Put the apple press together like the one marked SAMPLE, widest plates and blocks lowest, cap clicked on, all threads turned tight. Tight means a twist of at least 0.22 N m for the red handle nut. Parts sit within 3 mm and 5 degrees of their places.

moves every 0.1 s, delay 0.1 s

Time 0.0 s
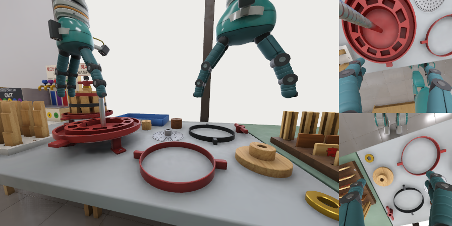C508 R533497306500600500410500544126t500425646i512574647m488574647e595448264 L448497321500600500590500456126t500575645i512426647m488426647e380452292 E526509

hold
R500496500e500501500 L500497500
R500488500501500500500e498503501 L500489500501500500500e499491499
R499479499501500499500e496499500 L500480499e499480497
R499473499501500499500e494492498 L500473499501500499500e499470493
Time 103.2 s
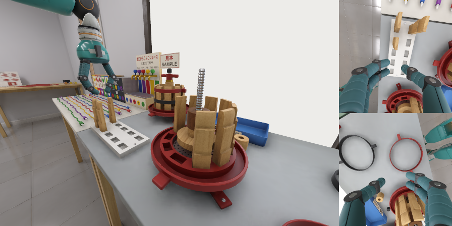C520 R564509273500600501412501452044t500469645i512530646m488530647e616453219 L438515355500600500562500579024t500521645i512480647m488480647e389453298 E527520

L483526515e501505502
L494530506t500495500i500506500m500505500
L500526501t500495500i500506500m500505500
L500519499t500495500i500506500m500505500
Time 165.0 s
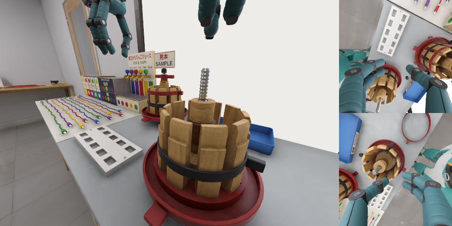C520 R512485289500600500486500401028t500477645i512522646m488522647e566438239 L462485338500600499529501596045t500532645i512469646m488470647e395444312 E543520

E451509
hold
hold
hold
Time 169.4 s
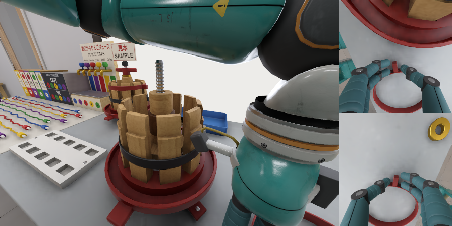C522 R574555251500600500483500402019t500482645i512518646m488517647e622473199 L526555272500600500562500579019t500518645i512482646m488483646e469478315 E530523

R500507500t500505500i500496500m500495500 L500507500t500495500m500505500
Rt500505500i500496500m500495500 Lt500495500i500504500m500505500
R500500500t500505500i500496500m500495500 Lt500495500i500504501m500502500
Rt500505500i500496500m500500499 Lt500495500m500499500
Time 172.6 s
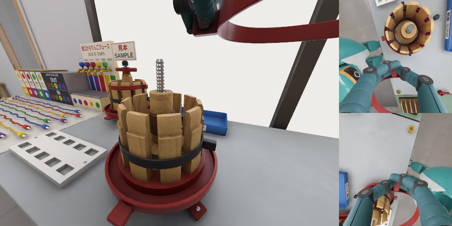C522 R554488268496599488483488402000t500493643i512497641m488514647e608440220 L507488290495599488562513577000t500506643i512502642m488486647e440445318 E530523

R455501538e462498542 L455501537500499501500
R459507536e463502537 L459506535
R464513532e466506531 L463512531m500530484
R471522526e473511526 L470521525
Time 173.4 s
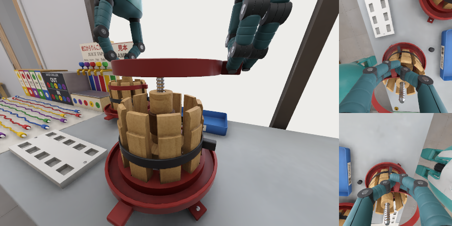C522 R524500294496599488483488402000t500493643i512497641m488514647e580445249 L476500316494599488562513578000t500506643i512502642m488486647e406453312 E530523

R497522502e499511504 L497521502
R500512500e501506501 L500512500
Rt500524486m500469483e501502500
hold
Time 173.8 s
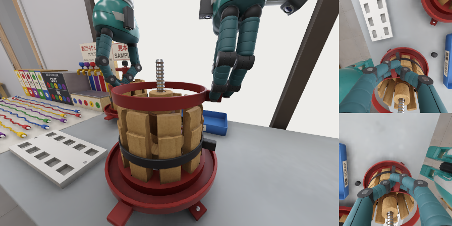C522 R521510296495599488483488402000t500493644i512497641m488514647e579450252 L474510318494599488562513578000t500506643i512502642m488486647e403456311 E530523

hold
hold
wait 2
R501504499500501500500 L501503500500500499500
R501509498501502500500 L502508500501500499500
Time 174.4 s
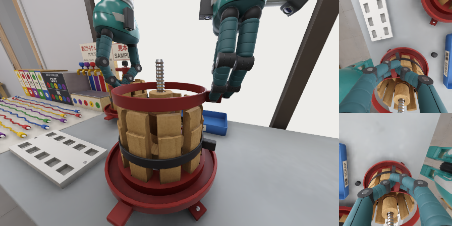C522 R521509296495599489483488402000t500493644i512497641m488514647e579450252 L474510318494599488562513578000t500506643i512502642m488486647e404456311 E530523

R500512499 L501511500501500500500t500476485m500531483
R500511500 L500511500
R500511500 L500511500
R500511500 L500511499
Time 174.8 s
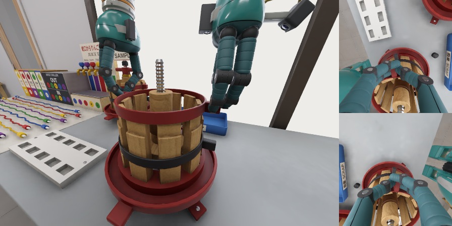C522 R521515296495599490482489402000t500493644i512497641m488514647e580453252 L474515318495599489562512577000t500506643i512502642m488486647e403458312 E530523

R500511500 L500510499
R500510500i500488493m500468482 L500510500
R500506499 L500506500
hold
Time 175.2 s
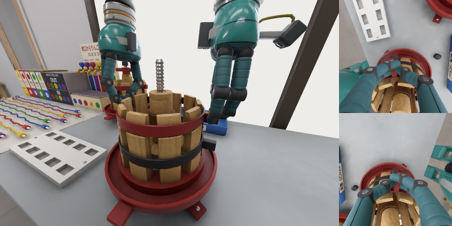C522 R521519296495599490482489402000t500493644i512496641m488514647e580455252 L474519318495599489562512578000t500506643i512502642m488486647e403459312 E530523

R500500500
L500500500
R500501500500500500500t500518490i500491494m500475487 L500500500500500500500t500482490i500510494m500524488
Rt500506497i500497498m500491496 Lt500494497i500504498m500509497
Rt500499500i500501500m500501500 Lt500501500i500499500m500499500
Rt500498500i500502500m500502500 Lt500502500i500498500m500498500
Rt500497500i500503500m500503500 Lt500503500i500497500m500497500
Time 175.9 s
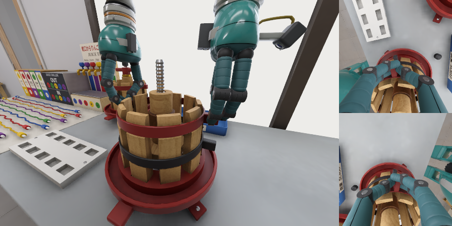C522 R521519296495599490482489402000t500491644i512498642m488515647e580455252 L474519318495599489562512577000t500508644i512501643m488484647e403459312 E530523

R500500500t500496500i500504500m500503500 Lt500504500i500496500m500497500
Rt500491501i500516503m500508500 Lt500509501i500484503m500492499
Rt500491501i500517504m500505500 Lt500510501i500481504m500494499
Rt500493501i500515504m500501500 Lt500508501i500480504m500498500
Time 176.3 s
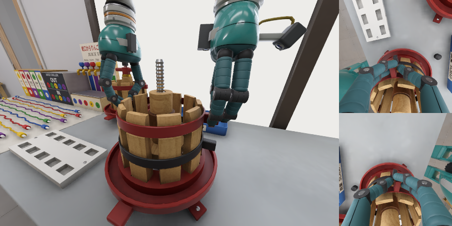C522 R521519296495599490482489402016t500483645i512510644m488522647e580455252 L474519318495599489562512577016t500516645i512489645m488478646e403459312 E530523

Ri500509502 Li500490502m500502500
R501498500 L500499501i500497501m500503500
R505491499 L497492503
R510482498t500495500i500505500m500503500e507487493 L492482505t500506500i500496500m500496500
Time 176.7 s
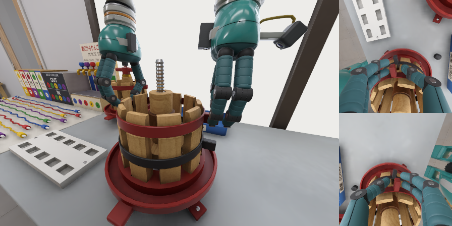C522 R522518296495599490482489402023t500480645i512519646m488520647e581455252 L474518318495599489562512577024t500521645i512479647m488479647e403459312 E530523

R520478491500501500500t500487500i500513500m500512500e516484487 L483475509500498500500t500511500i500490500m500490500
R529481483500503500500t500487500i500513500m500513500e527487479 L473473512501494500500
R536497471501506499500i500510500e537495472 L460480511504483499500
R539513460501508499500t500496500e543501465 L448488508506471499500
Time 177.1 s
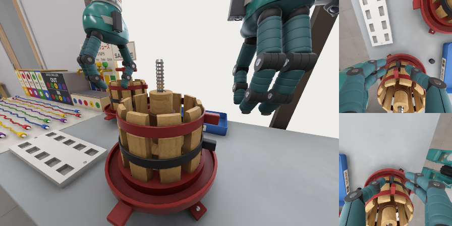C522 R534511288495599491477490403047t500467645i512531646m488532647e592449243 L462507323497600491552509585043t500531645i512470647m488470647e393453304 E530523

R539522455501509499500e542505461 L443493505506466499500
R539522456501509498500t500499500e538505457 L446495505506468499500
R539521456501509498500e534506454 L461502504504478500500
R539522456500509499500e532507451 L478509502502488500500
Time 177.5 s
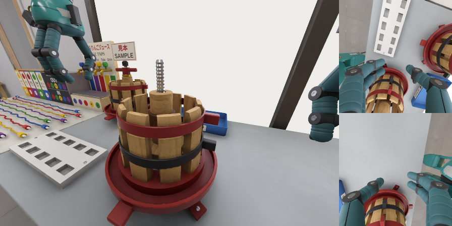C522 R549520271496600494466493406050t500466645i512533646m488534647e606451229 L441505325501600499513501599045t500531645i512470647m488469647e379447288 E530523

R539523457500509499500e529505448 L491508501501495500500
R539522457501509499500 L497503501
R538520456501509498500 L499500500
R538521455501509498500
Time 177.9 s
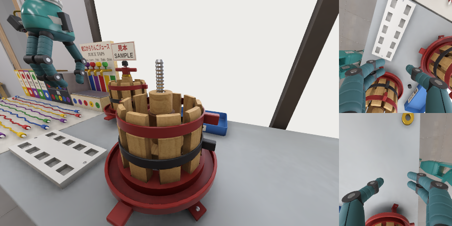C522 R566529252497600496453495412051t500466645i512533646m488534647e618454206 L437508326501600500506500600045t500531645i512470647m488469647e376445283 E530523

R539522456501509499500
R539522457501509499500
R538521458501509498500
R535521460501508498500
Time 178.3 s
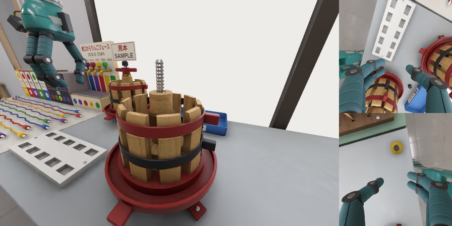C522 R585540231499600499440498420051t500466645i512533646m488534647e621455171 L437508326501600500506500600045t500531645i512470647m488469647e376445283 E530523

R526521470501506499500
R515519483500503499500
R506512494500501499500
R502504499
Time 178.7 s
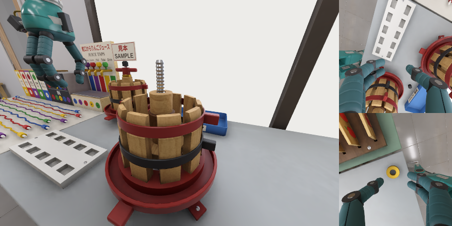C522 R593548222500600500435499424051t500466645i512533646m488534647e620455161 L437508326501600500506500600045t500531645i512470647m488469647e376445283 E530523

hold
R500499500
hold
hold
hold
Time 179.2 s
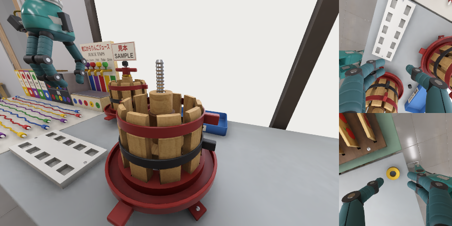C522 R593548222500600500435500424051t500466645i512533646m488534647e619454161 L437508326501600500506500600045t500531645i512470647m488469647e376445283 E530523

R502506503
R504512505
R503517504
R502518502
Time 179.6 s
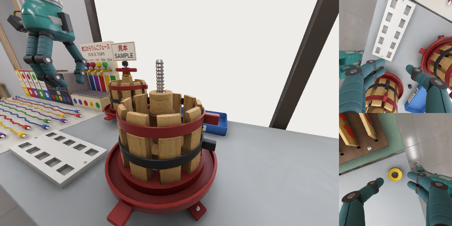C522 R594552223500600500435500424051t500466645i512533646m488534647e621457164 L437508326501600500506500600045t500531645i512470647m488469647e376445283 E530523

R501516501
R500512500e502503507
R500507500
hold
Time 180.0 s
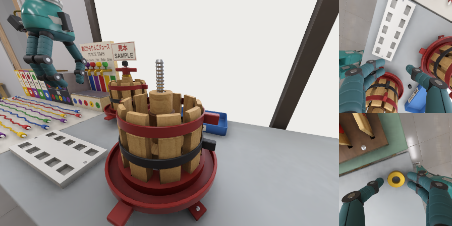C522 R594557224500600500435500424051t500466645i512533646m488534647e622459166 L437508326501600500506500600045t500531645i512470647m488469647e376445283 E530523

hold
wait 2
R500501500
R500502500
R500503500
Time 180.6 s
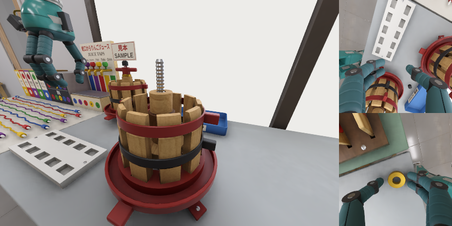C522 R594558224500600500435500424051t500466645i512533646m488534647e622459167 L437508326501600500506500600045t500531645i512470647m488469647e376445283 E530523

R500503500t500504500i500496500m500495500
Rt500505500
Ri500495500
Rt500505500i500495500m500495500
Rt500505500i500495500m500495500
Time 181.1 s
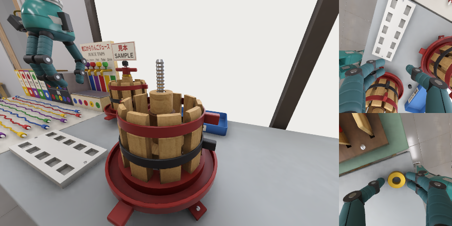C522 R594558224500600500435500424045t500468645i512529646m488533647e622459167 L437508326501600500506500600045t500531645i512470647m488469647e376445283 E530523

Rt500505500i500495500m500495500
Rt500505500i500495500m500495500
R500502499t500505500i500495500m500495500
Rt500505500i500495500m500495500
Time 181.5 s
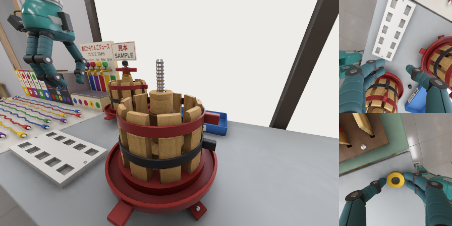C522 R595558224500600500435500424039t500472646i512524646m488531647e622459167 L437508326501600500506500600045t500531645i512470647m488469647e376445283 E530523

Rt500501500i500501500m500495500
R500503499i500501500m500495500
Rm500495500
Rm500495500
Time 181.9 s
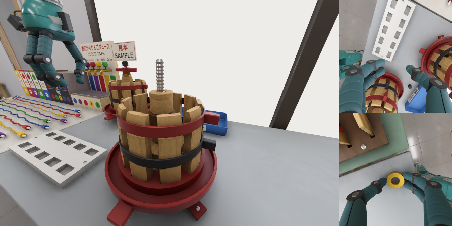C522 R594558224500600500435500424035t500472646i512524647m488524647e622459167 L437508326501600500506500600045t500531645i512470647m488469647e376445283 E530523

Rm500495500
Rm500494500
Rt500503499i500498499m500498499
R500502500t500508498i500495499m500495499
Rt500511497i500492498m500493498
R500502500t500511497m500492498
hold
R500503500
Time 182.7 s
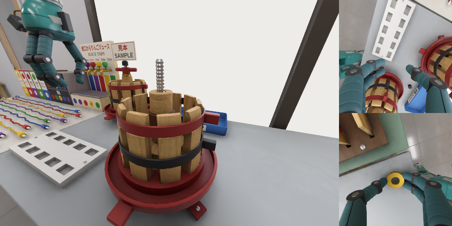C522 R594558224500600500435500424031t500474645i512522646m488523646e622459167 L437508326501600500506500600045t500531645i512470647m488469647e376445283 E530523

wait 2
R500492500
R499481501
R493472506500498500500
R484468513500496500500
